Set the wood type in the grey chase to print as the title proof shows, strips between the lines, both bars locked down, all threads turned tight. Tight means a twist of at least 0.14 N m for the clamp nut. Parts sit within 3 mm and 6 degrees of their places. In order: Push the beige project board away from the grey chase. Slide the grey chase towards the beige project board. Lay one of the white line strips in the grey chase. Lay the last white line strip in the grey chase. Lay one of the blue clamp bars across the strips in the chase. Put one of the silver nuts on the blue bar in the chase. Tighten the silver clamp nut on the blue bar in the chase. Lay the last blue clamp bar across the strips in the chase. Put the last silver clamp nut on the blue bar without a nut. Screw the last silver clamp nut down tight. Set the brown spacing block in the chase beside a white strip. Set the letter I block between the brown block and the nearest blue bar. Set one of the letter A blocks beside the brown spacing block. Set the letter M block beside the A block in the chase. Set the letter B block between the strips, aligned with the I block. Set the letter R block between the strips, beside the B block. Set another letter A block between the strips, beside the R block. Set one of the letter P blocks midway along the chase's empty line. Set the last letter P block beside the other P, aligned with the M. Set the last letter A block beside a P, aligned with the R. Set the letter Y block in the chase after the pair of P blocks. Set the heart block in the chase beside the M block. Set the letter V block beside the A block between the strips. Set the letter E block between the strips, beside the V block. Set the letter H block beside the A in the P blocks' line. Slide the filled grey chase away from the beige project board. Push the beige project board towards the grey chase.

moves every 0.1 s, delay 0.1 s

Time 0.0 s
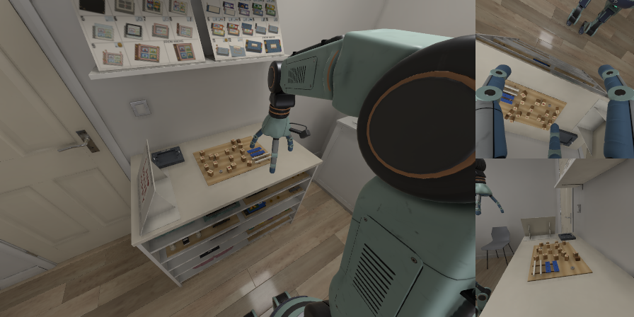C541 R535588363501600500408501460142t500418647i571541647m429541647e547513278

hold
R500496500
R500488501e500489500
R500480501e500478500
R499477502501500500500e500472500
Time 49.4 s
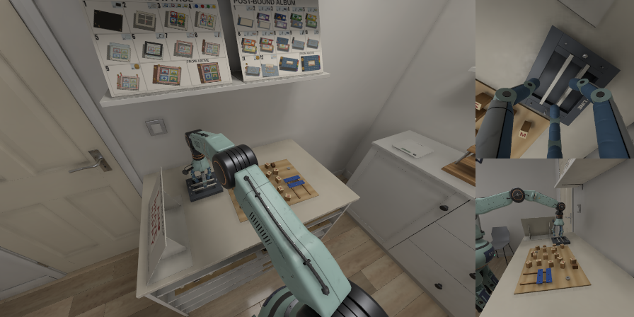C541 R458661395503599490460510591072t500455652i538522652m463522653e503575332

Rt500479495
Rt500491497
hold
R500499500t500506500i495497500m505498500
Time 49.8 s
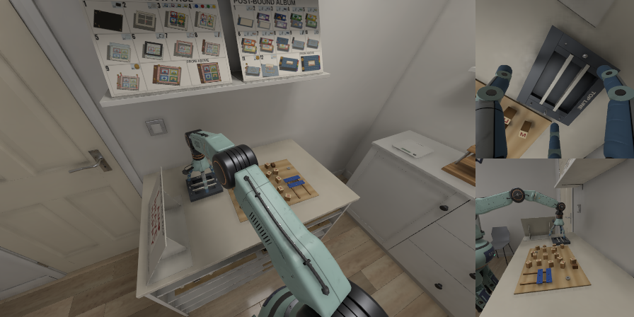C541 R458661395503599490460510591142t500418647i570540647m430540647e503575332

R500495500t500514500i490494500m510495500
R504490501i490494500m510495500
R519486501t500510499i491495499m508495499
R538484502t500506499i491495499m509495499
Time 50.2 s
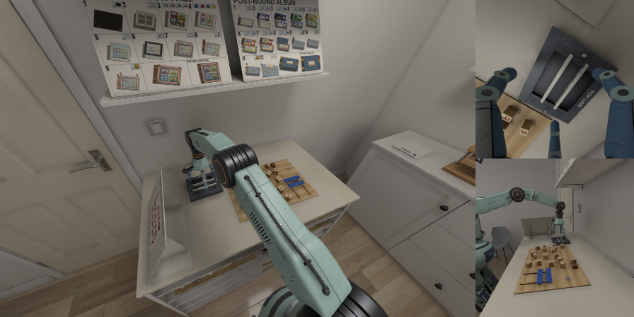C541 R459658395503599490460510591126t500429647i561535647m438536647e503574332

R553488503501501500500t500505500i490494500m509495500
R561494504t500505500i489494500m510494500
R564498504501500500500t500506500i489494500m510494500
R565499503502501500500t500508500i489494500m510494500
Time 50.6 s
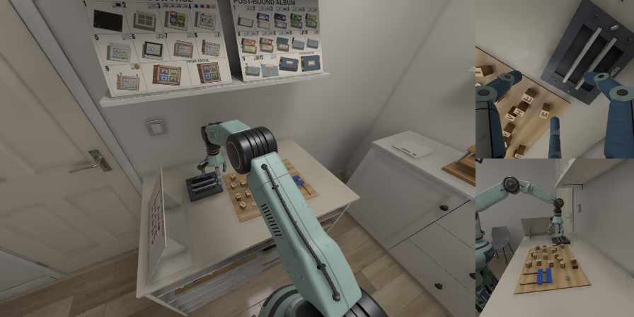C541 R479654397502600491461509591105t500436647i550529647m448530647e515559331

R565500503t500508500i489494498m510494500
R565500503501501500500t500509500i489494493m510494496
R564500504502501500500t500509500i490494490m510494493
R564499504t500509500i491494488m510494489
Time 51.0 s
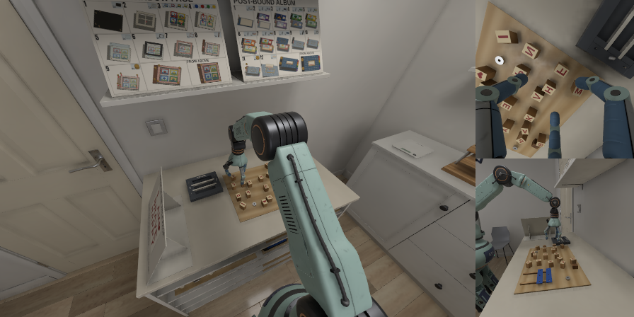C541 R508654398501600493462507592079t500446647i537521644m460523646e529549330

R565499504502501499500t500511495i496498494m507496491
R564500504t500512492i497498496
R564500503501501500500t500512489m503498496
R565500503502501500500t500510492i498499498m502499498
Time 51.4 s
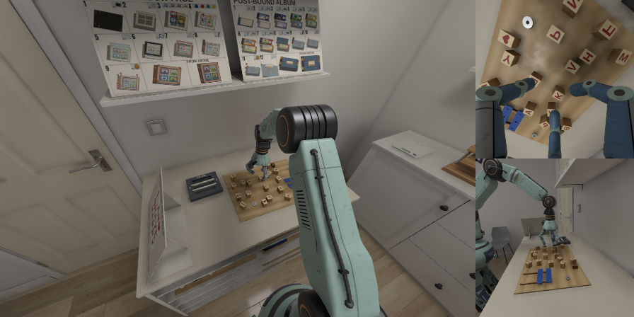C541 R537654400501600496463504593055t500459642i528516634m471517635e543545330

R564500504502501499500t500505500i495497498m505497498
R564500504501501499500t500499500i500500499m500500499
R563504504501501500500t500500497i501500500m500500499
R561510503502501500500t500500498i499499499m502499498
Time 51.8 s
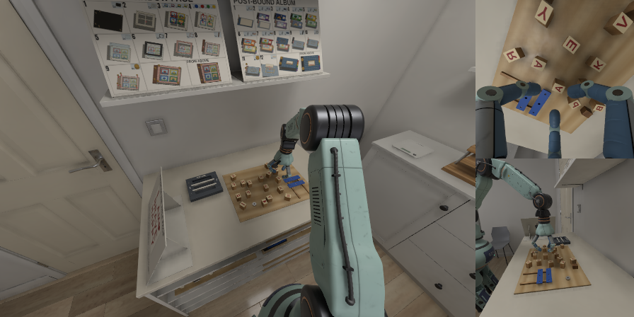C541 R569654402500600498464502593046t500467637i525515632m474515633e560546331

R547520502t500502497i501501501m499501500
R532527501
R516524501t500501498m498501501
R505515501
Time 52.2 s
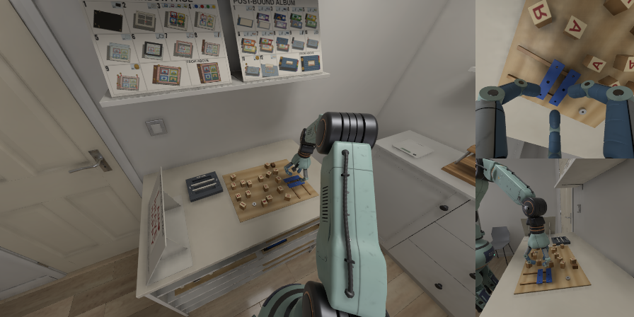C541 R586661403499600499465501594046t500468634i526515632m474515632e567551334

R500506500
hold
hold
hold
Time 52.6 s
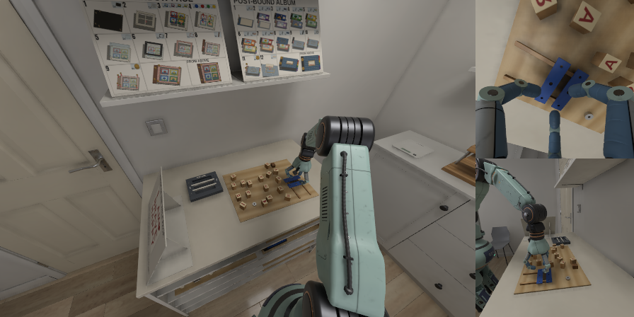C541 R587666404500600499465501594046t500469633i527516633m473516632e568553335

R500507500
R500514500501500500500
R500516499
R501515499
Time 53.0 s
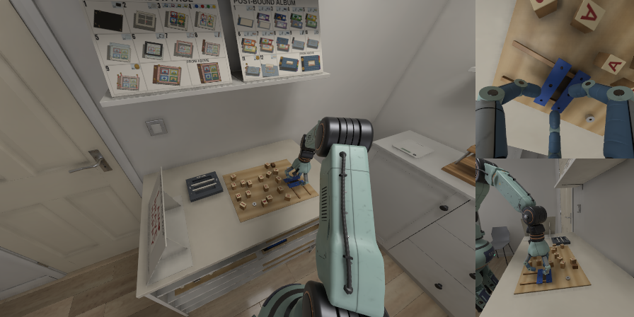C541 R587668404500600500465500594046t500469633i527516633m473516632e569555336

R501512499
R500510500
R500508500
R500506500
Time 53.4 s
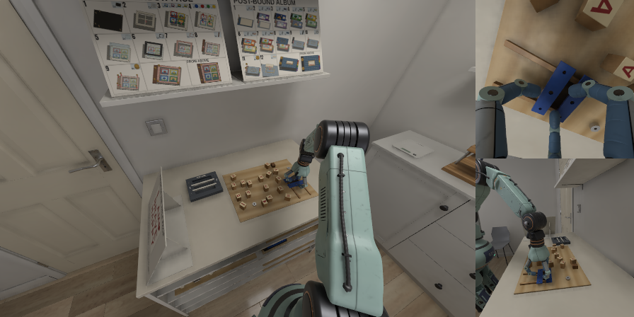C541 R588674403500600500465500594046t500469633i527516633m473516632e569558338

hold
hold
Rt500504500i496497500m504498500
hold
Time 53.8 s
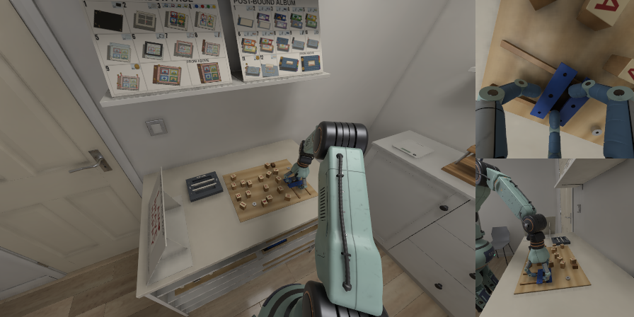C541 R588676403500600500465500594047t500469633i527516633m473516632e569559338

Ri496497500m504498500
Rt500505500i496498500m504498500
Rt500505500i496498500m504498500
Ri495498500m504498500
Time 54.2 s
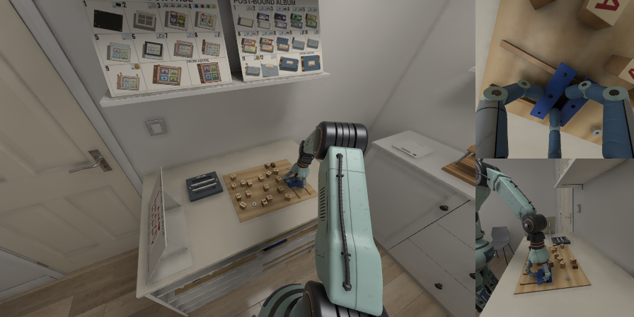C541 R588676403500600500465500594035t500474633i522513633m477513632e569559338

Rt500498500i500500499m504497500
Ri501500500m504497500
Rm504496500
Rt500501499i499499499m501499499
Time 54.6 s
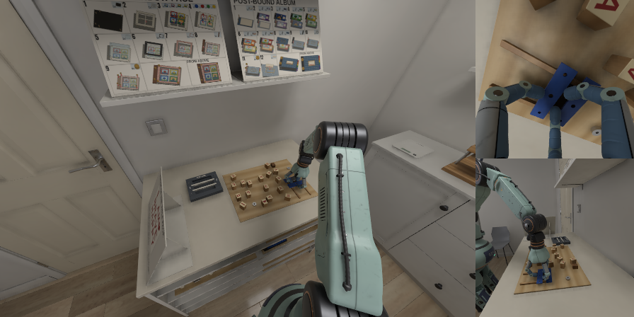C541 R588675403500600500465500594032t500474633i520512632m481512633e569559338

Rt500504499i495497498m502498498
Rm502498497
Rt500504499i496497498m503498498
hold
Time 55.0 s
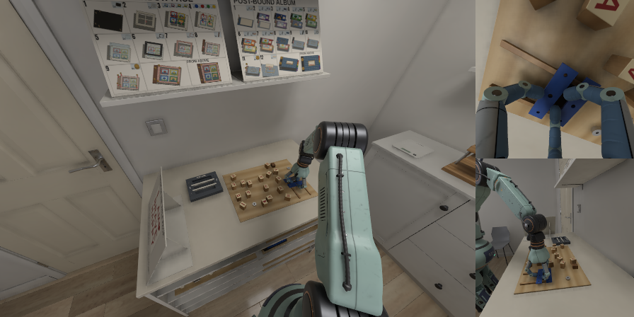C541 R588675403500600500465500594030t500474633i518512632m483511632e569559338

Ri499497499m502497499
Rt500504498m501497499
hold
R500500500
R500496500
R498489500500499500500
R490477499500496500500
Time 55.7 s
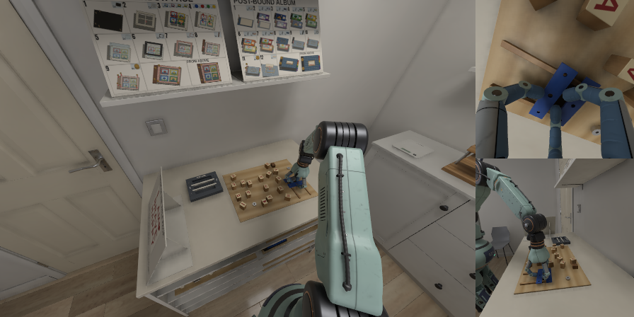C541 R588675403500600500465500594028t500474633i518512632m484511632e569558338

R478468498500492500500
R461473497500488499500i500496499m500497499
R446484496500485499500
R439494496500483500500
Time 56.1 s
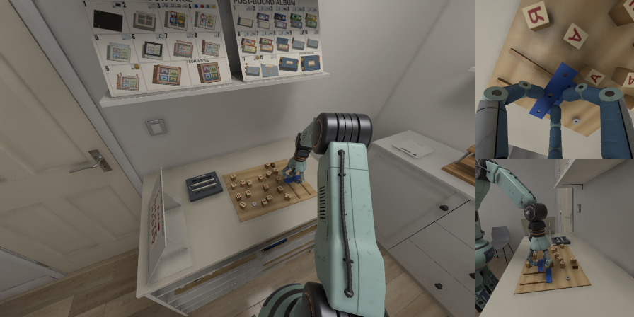C541 R578664403501600501454500589028t500474633i518512632m484511632e563550334

R437498496500482500500
R437500495499480500500t500505497m499496500
R438500495499480500500
R438500495500479500500
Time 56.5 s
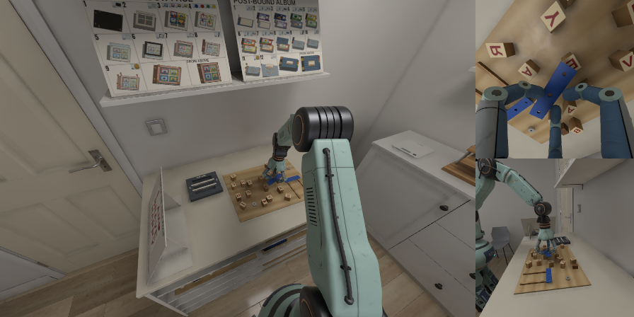C541 R551662400501600501431500573028t500474633i518511632m484511631e549546332

R438500495500478500500
R439500495500478500500
R437501495500478500500
R438500495500478500500
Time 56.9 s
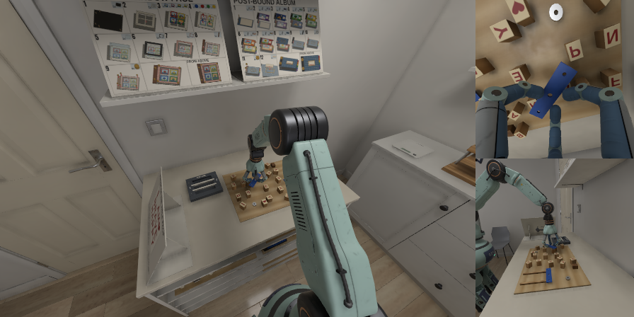C541 R523662398502600501411501546029t500474633i518511632m484511632e535546330

R438500495499478500500
R438500495499478500500
R437501495500478501500
R437500495500479501500
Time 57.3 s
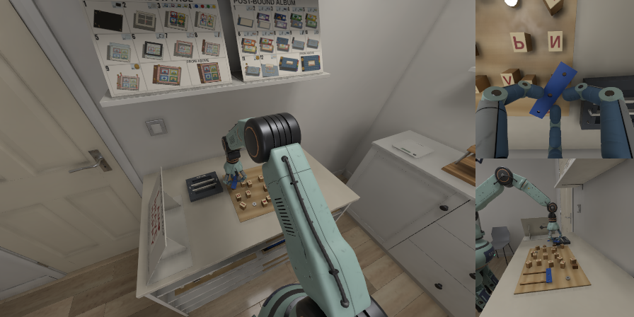C541 R492662395503600501401503510029t500474633i518511632m484511632e518552329

R438500495500480500500
R438501496500481500500
R438501496500482500500
R439501495500483500500
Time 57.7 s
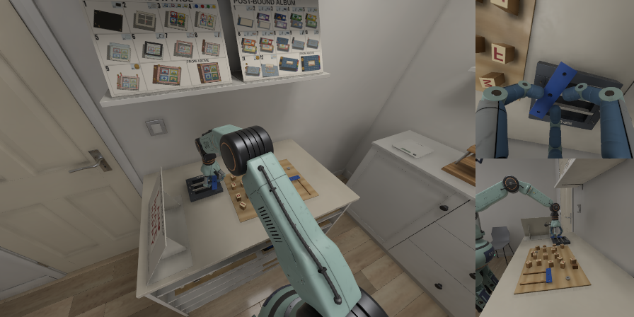C541 R464662393503600501402503480029t500474633i518511632m484511632e504563328

R440503495500485500500
R449507496500488501500
R461511498500491501500
R478511499500495501500
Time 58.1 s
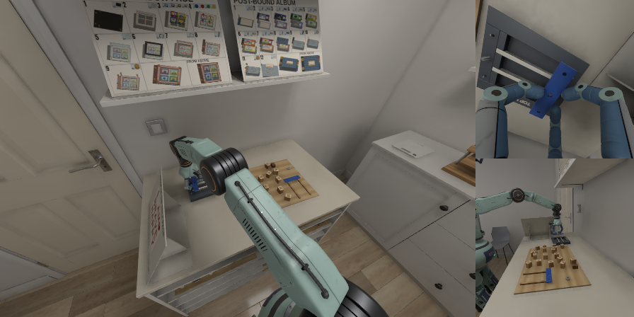C541 R440664391503600501409503460029t500474633i518511632m484511632e493581327

R493510500
hold
hold
R500500500
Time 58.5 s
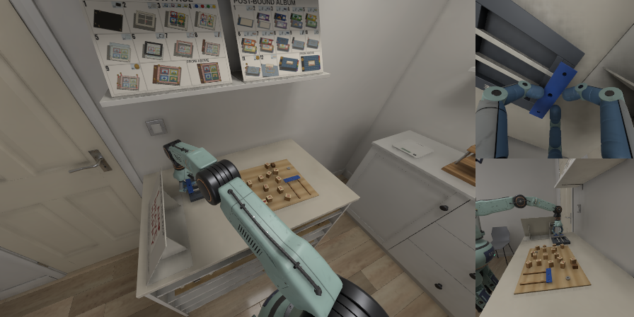C541 R437668390502600501410503457029t500474633i518511632m484511632e491585327

hold
hold
hold
R500502500501501499500
R500503499502502498500
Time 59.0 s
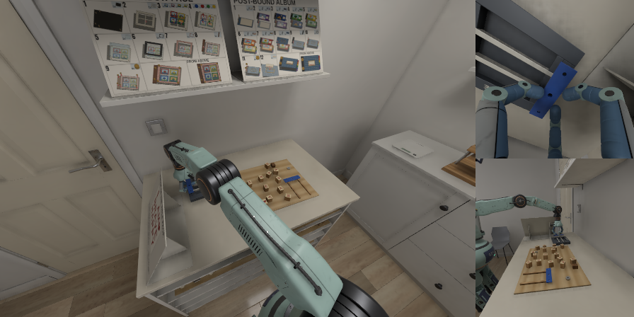C541 R437668390502600502410503457029t500474633i518511632m484511632e492584327

R500504499501502498500i501497500
R500505500
R500506500
R500505500
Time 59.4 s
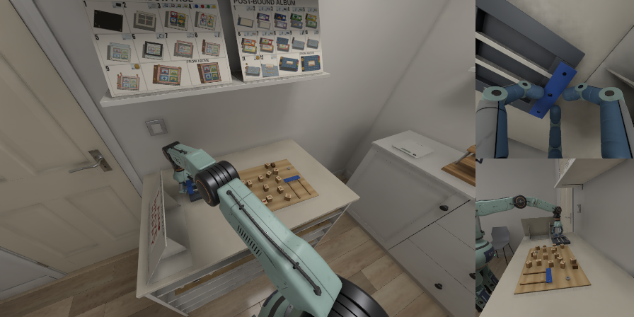C541 R437669390505600503409505459029t500474633i518511632m484511632e491586326

R501505500
R501505500
R500505500
R500504500
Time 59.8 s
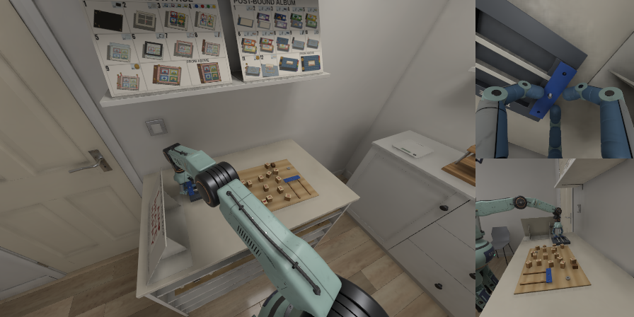C541 R437672390505600503409505459029t500474633i518511632m483511632e490587326

R500502500
hold
hold
Rt500503499i500499500m500498500
Rt500500501i499500500m501500500
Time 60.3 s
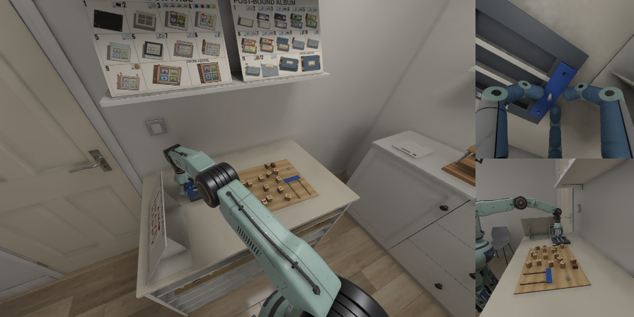C541 R437673390505600503409505459029t500473633i518511632m483511632e490588326

Rt500498500i502501500m498501500
Rt500495500i504502500m496502500
Ri505502500m495502500
Rt500499499i504502500m494503500
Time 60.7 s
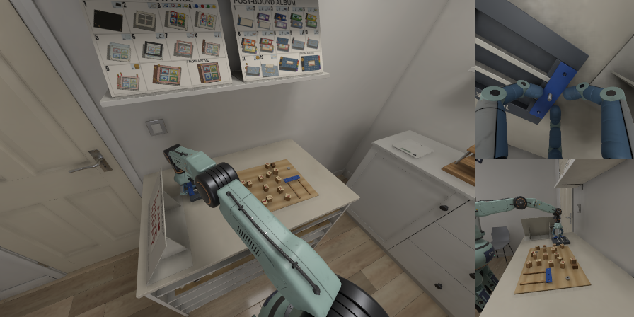C541 R437673390505600503409505459034t500470633i520512632m481512632e490587326

Rt500502499
hold
Rt500502500i501501500
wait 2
R500495500t500502500i499499500m501499500
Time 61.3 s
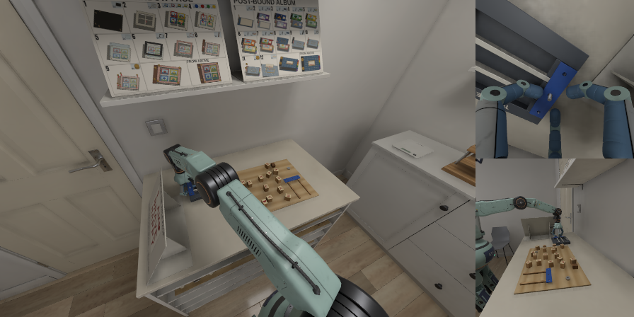C541 R437673390505600503409505459040t500472632i524514632m476514632e490587326

R503489500500502500500t500504499i496497499m504497499
R516482496500509501500t500501500i499499500m500499500
R533479491500517501500t500503499i497498499m503498499
R549483487500525501500t500499500i499500500m500499500
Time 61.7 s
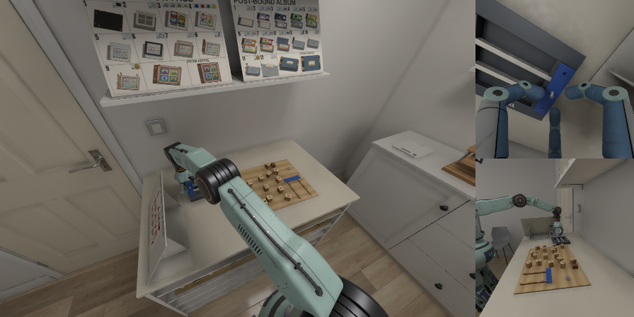C541 R440669390504600503406505465034t500475632i522512632m478513632e493580326

R559492485500530501500t500502499i497498499m504498499
R563498484500533501500t500499500i499500500m500500501
R564500484500536501500t500502500i497498499m503498499
R564500484499538501500t500500501i500500501m500500501
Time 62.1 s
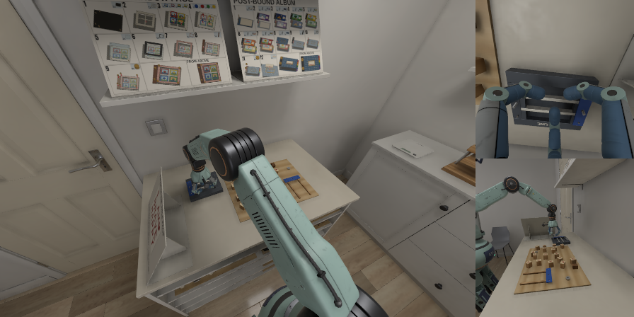C541 R464664384503600503400502507031t500475631i520511631m480511631e506555323

R564499483499539501500t500503500i497498499m503498499
R563500484499538501500t500501501i501501501m499501501
R563500484499537501500
R563500484499535500500
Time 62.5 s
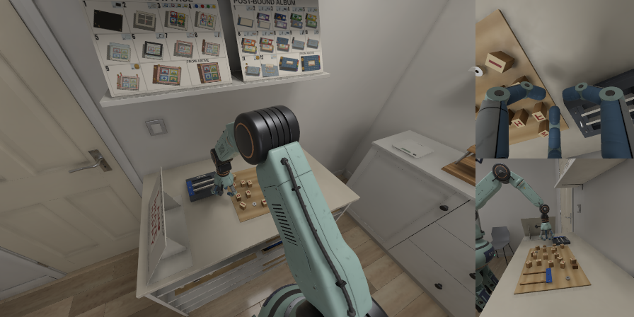C541 R492664377501600502421499561028t500477632i518511631m481510632e520541321

R561501485499532500500
R554504486499526500500
R544507489499519500500
R527508493499512500500
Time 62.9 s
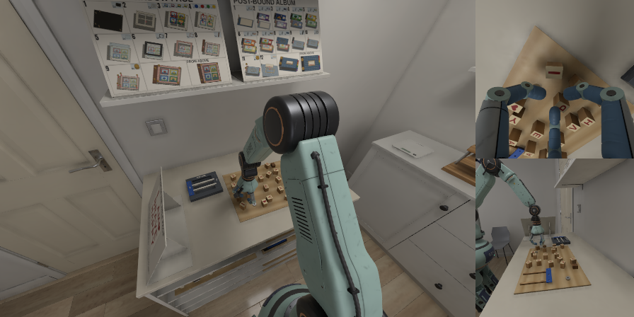C541 R518665370500600501458499591030t500477633i520512632m480512632e533534318

R512507497500505499500
R504504499500502499500
hold
hold
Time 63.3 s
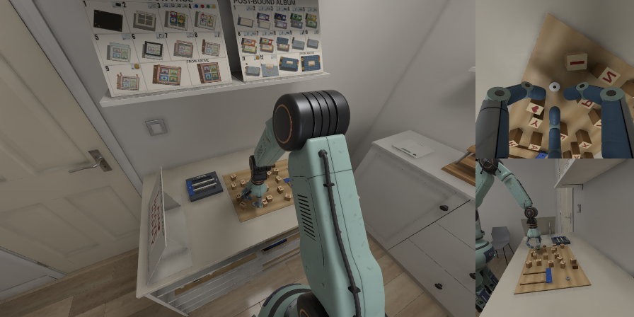C541 R526668368500600500470500595030t500477633i520512632m480512632e537534319

R499507501
R499514501
R500516501500499499500
R500513500
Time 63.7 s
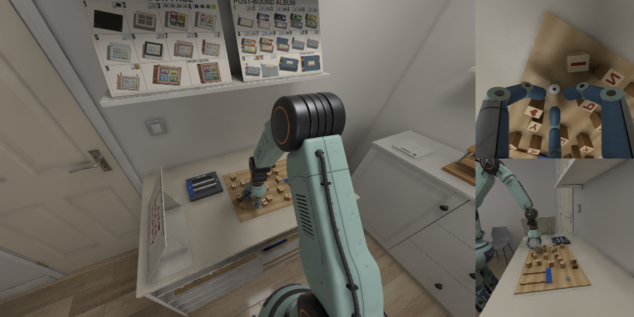C541 R526671369500600500470500595030t500477633i520512632m480512632e536536321

R500511499
R500510500
R500507501
R500505500
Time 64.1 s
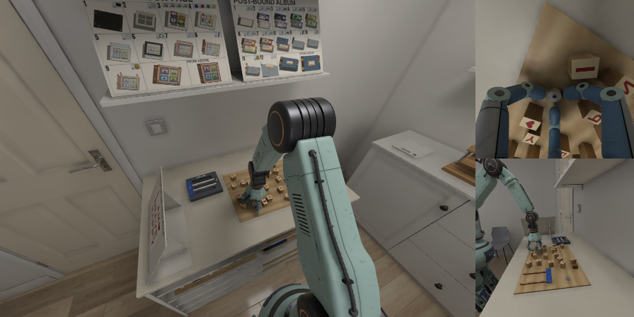C541 R526676369501600500469500595030t500477633i520512632m480512632e535539324

hold
hold
Rt500505500i496498500m504498500
hold
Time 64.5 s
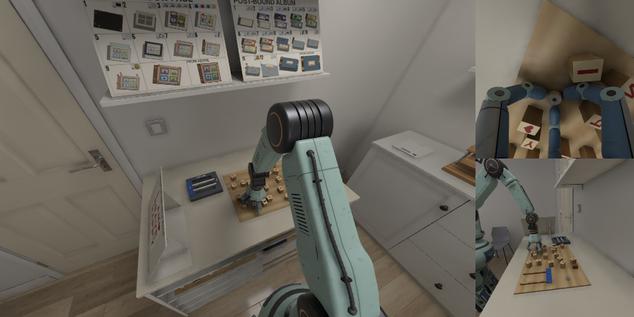C541 R526677369501600500469500595030t500477633i520512632m480512632e535540325

Rt500505500i496498500m504498500
Rt500504500i496497500m504497500
Rt500503500i496497500m504497500
Rt500504500m504497500
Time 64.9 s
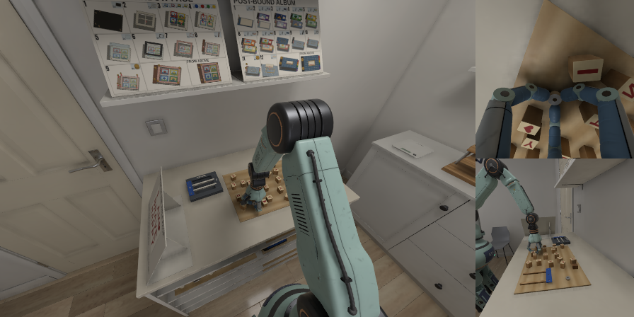C541 R526677369501600500469500595019t500483633i515509632m485509632e535540325

Rt500500499i500499500m501500500
Rt500501498i497498498m503499498
R500501500t500503497i494497496m506497496
Rt500505497i493496495m507496495
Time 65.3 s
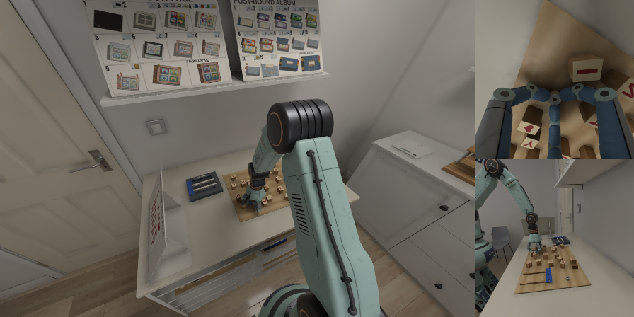C541 R526677369501600500469500595017t500483632i514508633m486508633e535540325

hold
hold
R500495500500499500500m505496496
R498488501500495500500
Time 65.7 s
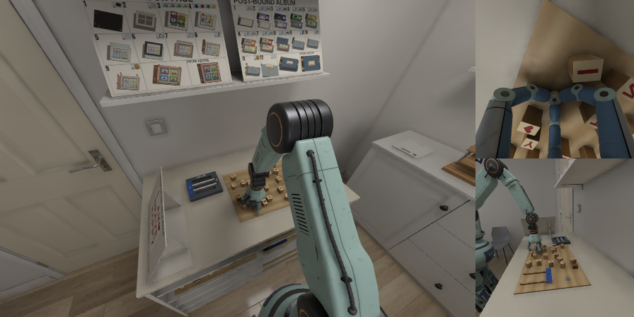C541 R526677369501600500468500595015t500484632i514508632m487508632e535540325

R490475503500483500500
R480465505500470500500
R466470508499459500500
R455482511499452500500
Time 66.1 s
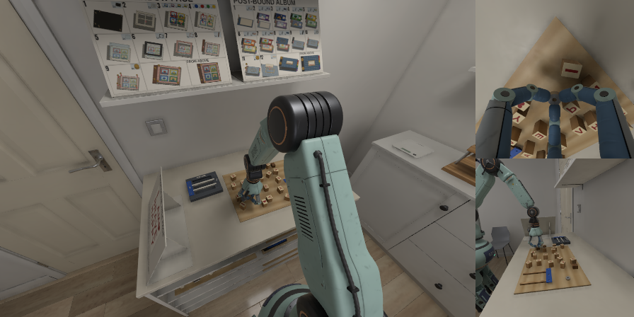C541 R519665371500600501439500579015t500484632i513508632m487507632e534535320

R451493513500449500500
R452499513500448500500
R454500512500448501500
R456500511500449501500
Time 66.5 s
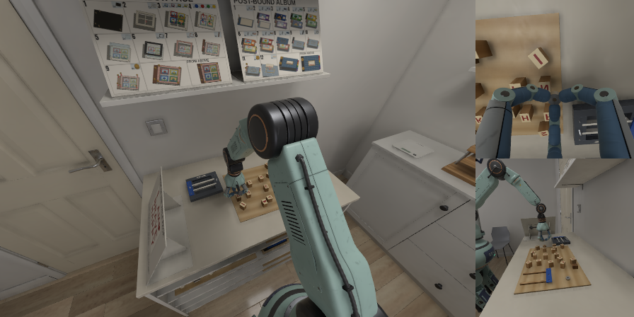C541 R496662376501600500400501503015t500484632i513508632m487507632e523539320

R457501510500449500500
R456501511500448500500
R457500511500449501500
R456500511500449501500
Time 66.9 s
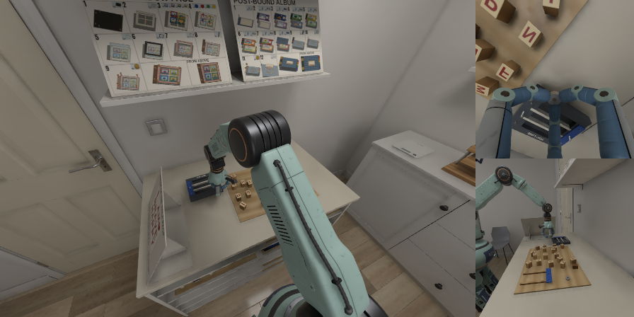C541 R477662381501600499427500432015t500484632i513508632m487507632e513548322

R455501512501449501500
R453501512501449501500
R449501513500448501500
R448502513500450501500
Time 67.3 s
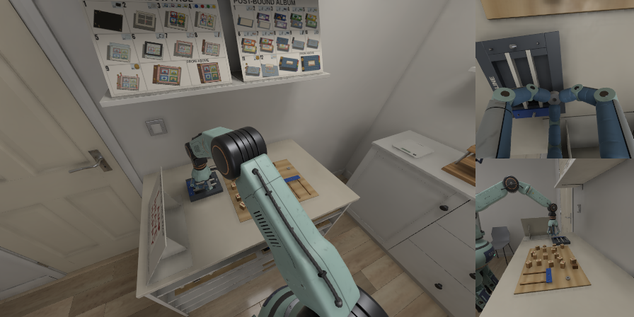C541 R458662385501600500487500401015t500484632i513508632m487507632e505557324

R453507512501458501500
R461511510501469501500
R477512506500482501500
R493510503500493501500
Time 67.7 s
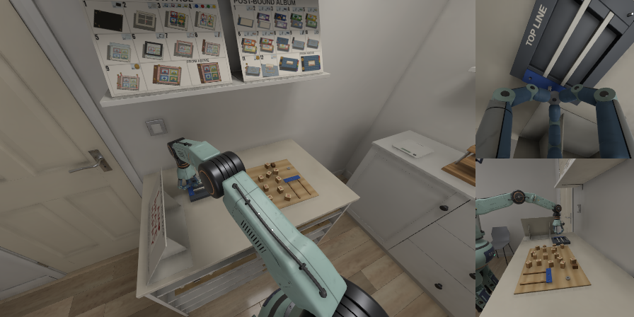C541 R440666390501600499543499409015t500484632i513508632m487507632e494577327

R500505501501498501500
hold
hold
Ri495495496m505497497
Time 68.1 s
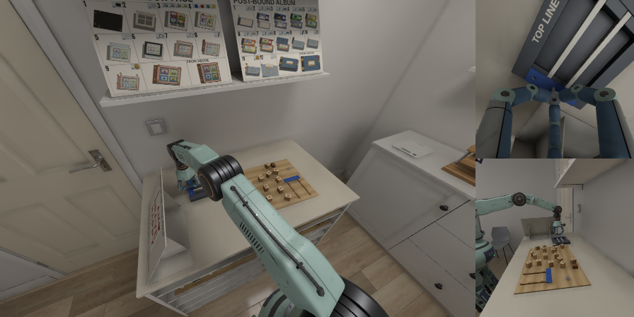C541 R439668390500600500546500411015t500484632i513508632m487507632e493581327

hold
hold
R500502501
R500504502500501500500
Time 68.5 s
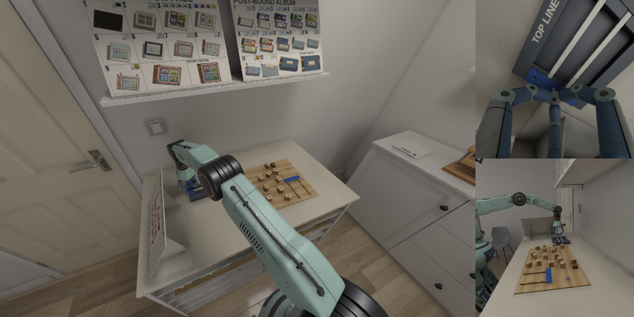C541 R439668390500600500546500411015t500484632i514507632m487507632e493581327

R500504502
R500504501
R500504500
R500504500
